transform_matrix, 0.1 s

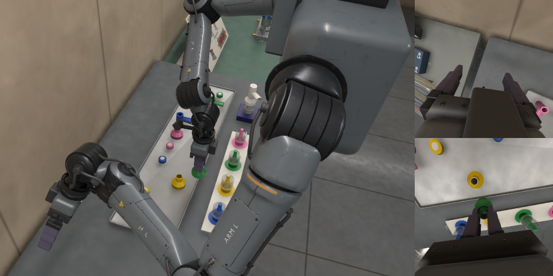R 254 -108 113, 1 0 -100, -2 -100 0, 19. L 502 298 221, 33 35 -88, 16 -94 -31, 94. Base. Camera 100 701 1010, 12 -72 -68, -96 -25 9
right matrix: 1.000 -0.020 0.005 0.254 -0.020 -1.000 0.000 -0.108 0.005 0.000 -1.000 0.113; gripper: 0.019
left matrix: 0.930 0.160 0.330 0.502 0.038 -0.937 0.346 0.298 0.365 -0.309 -0.878 0.221; gripper: 0.094
base: 0.000 0.000 0.000

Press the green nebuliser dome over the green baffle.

right matrix: 1.000 -0.012 0.005 0.222 -0.012 -1.000 0.000 -0.150 0.005 0.000 -1.000 0.122; gripper: 0.000
left matrix: 0.930 0.160 0.330 0.502 0.038 -0.937 0.347 0.298 0.365 -0.310 -0.878 0.221
